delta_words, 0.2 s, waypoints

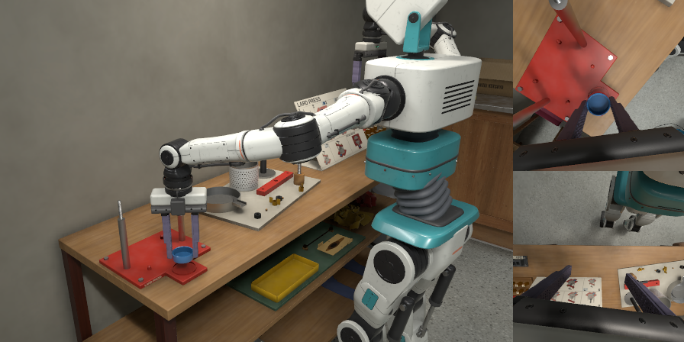R 401 294 1605, 0 100 0, -74 0 -67, 128. L -184 584 966, 0 100 0, 100 0 7, 52. Base. Camera 645, 0 36 93, 100 0 0

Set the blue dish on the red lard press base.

L right 1 down 8 close 10 B500500500
